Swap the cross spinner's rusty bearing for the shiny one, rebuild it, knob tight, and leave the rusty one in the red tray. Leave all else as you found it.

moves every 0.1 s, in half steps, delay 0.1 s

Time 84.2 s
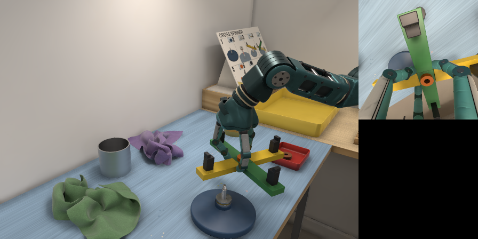C523 R533592398500600501596500471045t500488652i534520652m465520652e615548408

R456496441498470502500i478485492
R462498450498472502500i478485492m522487492
R471504462498476500500i478485492
R478506473500480500500t500514492i478485492
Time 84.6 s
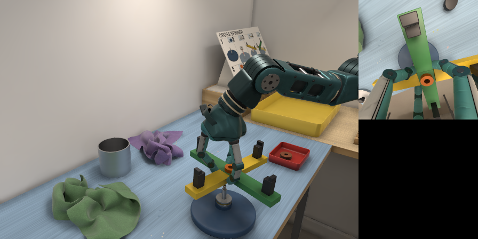C523 R524593386501600500600499492045t500488652i534520652m465520652e605543403

R488504486500488502500i478485492m522487492
R497500495i478485492m522487492
Ri478485491
Ri478485491m522487492
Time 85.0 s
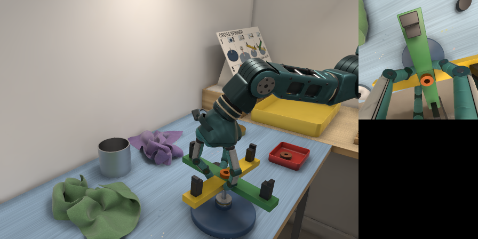C523 R522594383500600500600500499045t500488651i534520652m465520652e603541402

Ri478485491m522487492
Ri478485491m522487492
R500500500499500496500i478485492m522487492
R498504500499500492500i479484492m522486492
R498508502i479484492m522486492
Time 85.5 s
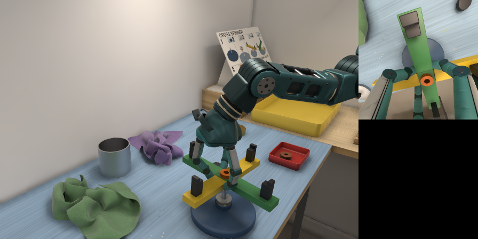C523 R522594383501600500600499499045t500488651i534520652m465520652e602541402

R500510502501500496500i479484492m522486492
R500508500i479484492m522486492
R500508498i479484492m522486492
R502510500i479484492m521486492
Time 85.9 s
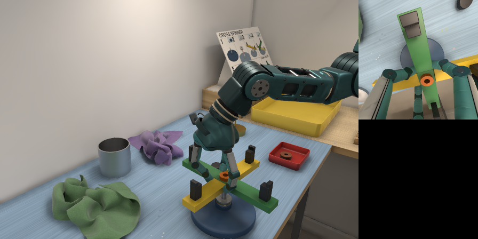C523 R522596384504600500600496499045t500488651i534520652m465520652e600539402

R502510500t500514493i479484492m521486492
R500510500i479484492m521486492
R500508500i479484492m521486492
R500508500i479484492m521486492
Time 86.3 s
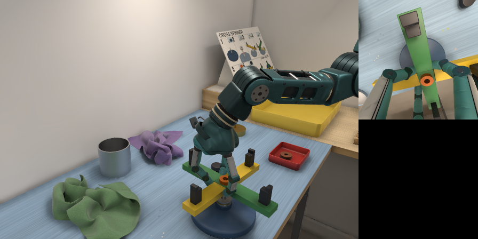C523 R522599383504600500600496499045t500488652i534520652m465520652e600539402

R502510500i479484492m521486492
R502510500i479484492m521486492
R502510500i479483492m521486492
R500510500i479483491m521486492
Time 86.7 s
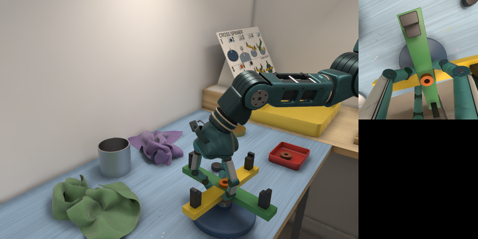C523 R522601383504600500600496499045t500488652i534520652m465520652e600539402

R500510502i479483491m521486492
R500510500i479483491m521486492
R502508500i479483491m521486492
R500508500i479483491m521486492
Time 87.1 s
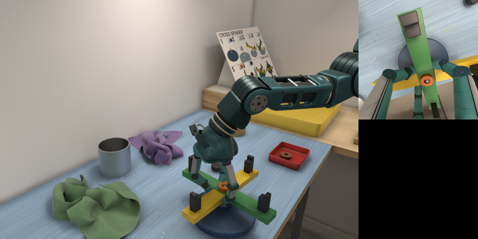C523 R522604383504600500600496499045t500488652i534520652m465520652e600539402

R500508500t501513493i479483491m521486492
R500506500t501513493i479483491m521486492
Rt501513493i479483491m521486492
Rt501513493i479483491m521486492
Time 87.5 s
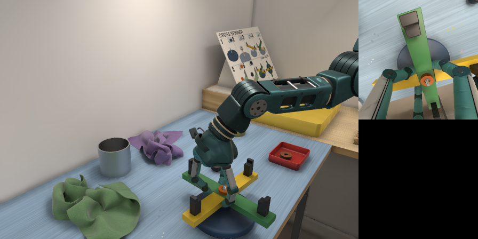C523 R522606383504600500600496499045t500488652i534520652m465520652e600539402

Rt501513493i479483491m521486491
Rt501513493i480483491m521485491
R500500502t500507497i489491497m511492497
Rt500501500i499500500m500500501
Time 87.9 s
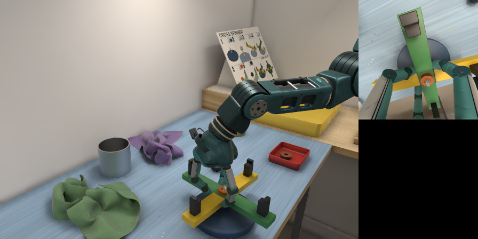C523 R522606383504600500600496499045t500488652i534520652m465520652e600539402

R500498502t500499500i501500500m499500500
Rt500498500i501501500m499501500
Rt500498500i501501500
Rt500497500i502501500m499501500
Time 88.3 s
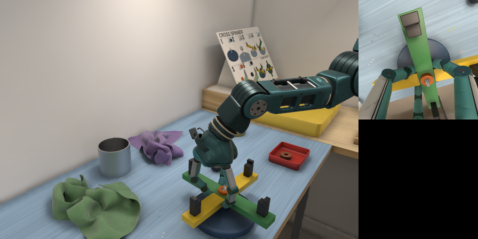C523 R522606384504600500600496499050t500485652i537521652m463521652e600539402

Rt500486500i507504500m493504500
R500498502t500481500i507504500m490506500
R500490502t500481500i504503500m494504500
R500478500i501500500m499500500
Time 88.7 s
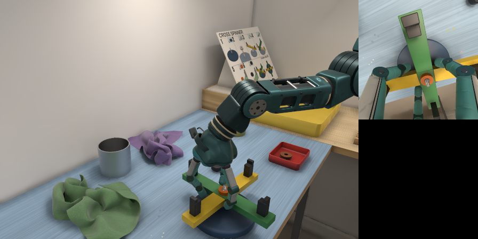C523 R521606384504600500600496499071t500469652i543525652m456526652e600538402

R500462500i498499500m503498500
R500450500i497498500m504498500
R502438512500502500500i496498500m504497500
R506430533500506498500i496498500m504498500
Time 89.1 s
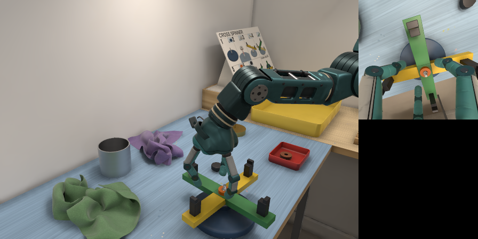C523 R521597384504600500600496499073t500461652i541524652m458524652e600539402

R508440560499512496500i496497500m504497500
R510464586499514494500i496497500m504497500
R514490601499516494500i495497500m505497500
R514504605499516494500m504497500
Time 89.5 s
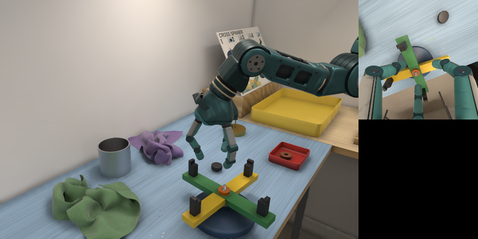C523 R523587398506600499599494491066t500461652i536521652m463522652e601540407

R513520599501518494500i498499500
R514542593501520494500
R513560581499520494500
R509568570499518494500
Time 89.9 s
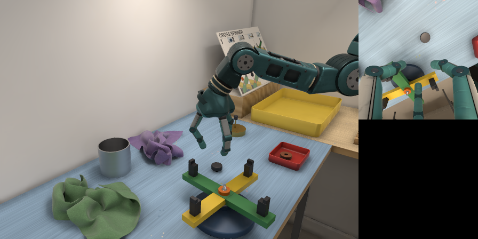C523 R527593418510599497597489477062t500461652i534520652m466520652e603542415

R506566559501516494500
R505558549501516496500
R505546539500516498500
R506536529500514498500
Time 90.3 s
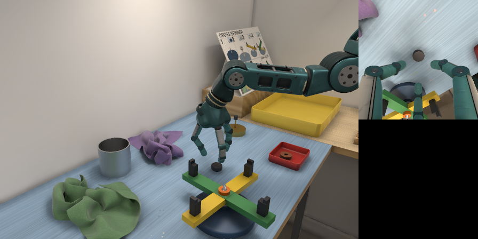C523 R528606430514599494593485466062t500461652i534520652m466520652e603542420

R503522519500508498500
R501510508
hold
hold
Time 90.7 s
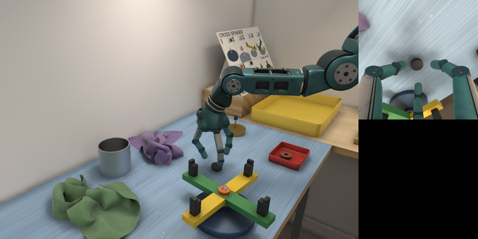C523 R529610433515599493591484461062t500461652i534520652m466520652e601541422

hold
hold
R502514500t500502500i498499500m502499500
R502530500t500504500i496498500m504498500
R502532500t500504500i496498500m504498500
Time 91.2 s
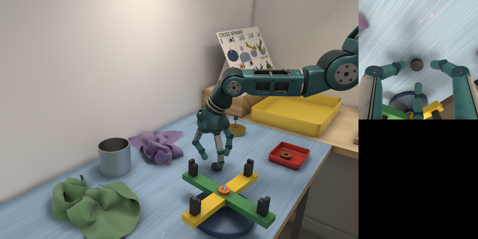C523 R529612433515599494591484461059t500462652i533519652m467519652e601541422

R500526500t500504500i496498500m504498500
R500520500t500504500i496498500m504498500
R500514500t500504500i496498500m504498500
R502508500t500504500i496498500m504498500
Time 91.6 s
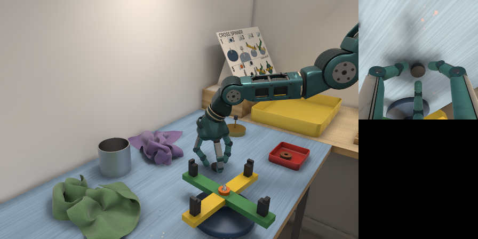C523 R529617433515599493591484461048t500468652i528516652m472516652e600540422

R502504500t500504500i496498500m504498500
R500502500t500504500i496498500m504498500
Rt500504500i496498500m504498500
Rt500504500i496498500m504498500
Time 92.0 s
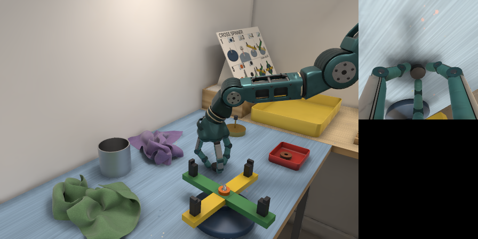C523 R529618433515599494591484461038t500473652i524514652m476514652e600540422

Rt500504500i496498500m504498500
Rt500504500i496498500m504498500
Rt500501500i497498499m503498499
Rt500504498i493496497m507496497
Rt500508496i489494494m511494494
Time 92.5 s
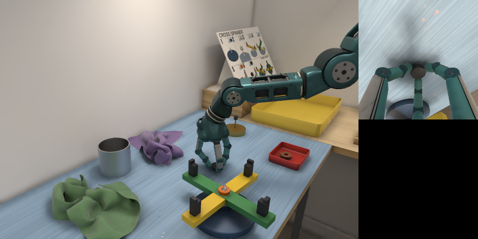C523 R529618433514599494591484461032t500476653i521512653m479512653e600540422

R500502500
hold
Ri491494496m510494496
hold
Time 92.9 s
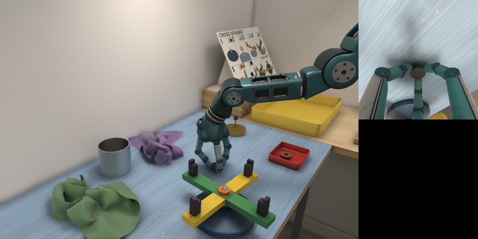C523 R529618433515599494591484461030t500476652i520512652m480512652e600540422

hold
R502482500
R500462498
R500446484500496500500
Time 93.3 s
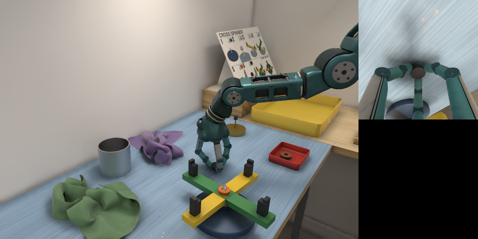C523 R529617433515599494591484461030t500476652i520512652m480512652e600540422

R498440467500490500500
R497436445500484500500
R498434429500482498500
R497432419500480498500
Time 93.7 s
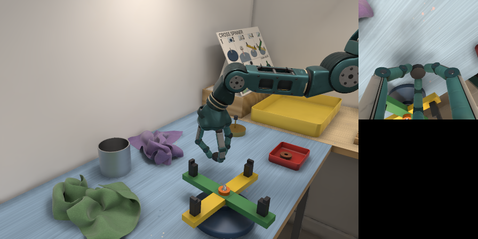C523 R529605427514599495593485467030t500476652i520512652m480512652e603542419

R496434415500478498500
R495450406498478500500
R495470404498478500500
R496490409500478498500
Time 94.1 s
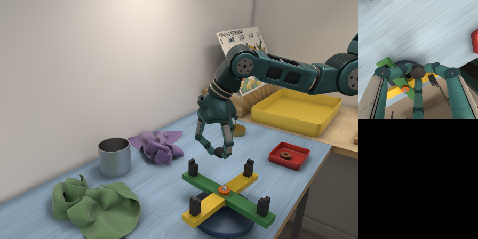C523 R528592409515599497597485482030t500476652i520512652m480512652e602541412

R497504417500478498500
R498510429500480500500
R498510439498482502500
R498506453498484502500
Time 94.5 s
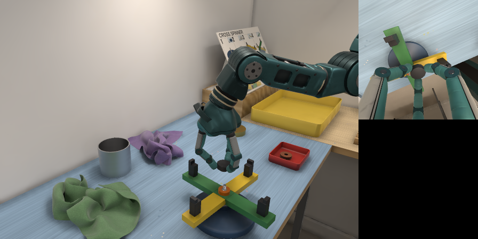C523 R527592391516599500599484497030t500476652i520512652m480512652e600539405

R499506465498486500500
R499502480
hold
R500500500
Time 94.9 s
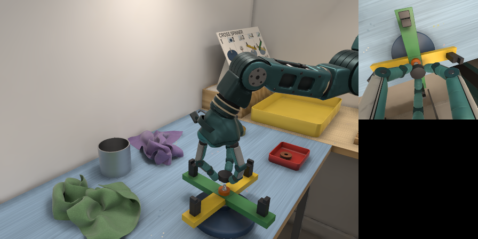C523 R527593383516599501598484507030t500476652i520512652m480512652e598538402

hold
hold
R502504502
R502510500
R502512500t500508497i491494496m509493495
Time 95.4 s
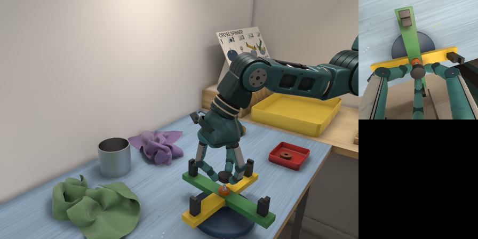C523 R527594383516599501599484506030t500476652i520512652m480512652e599538402

R500512500i491494496m509493495
R500512500i491494496m509493496
R500510500i491493496m509493496
R500508500i491493496m509493496
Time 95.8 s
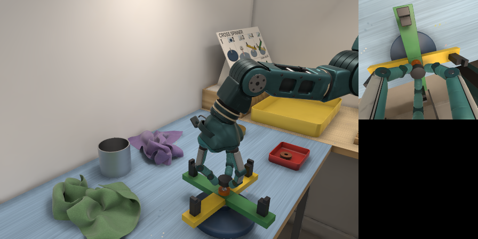C523 R527596383516599501599484506030t500477652i520512652m480512652e599538402

R500508500i492493496m509493496
R500506500i492493496m509493496
R500504502i492493496m509493496
Ri492493496m509493496
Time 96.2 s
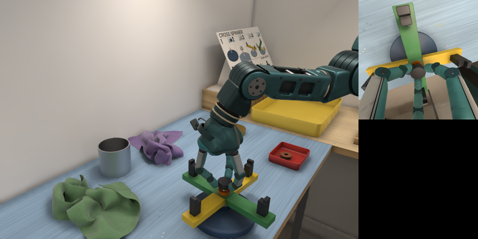C523 R527598383516599501599484506030t500476652i520512652m480512652e599538402

Ri492493496m509493496
Ri492493497m509493496
R500502500i492493497m509493496
R500502500500502500500i491493496m510492495
R500502502500512500500t500509496i490492495m510492495
R500502502500532500500i490492495m510492495
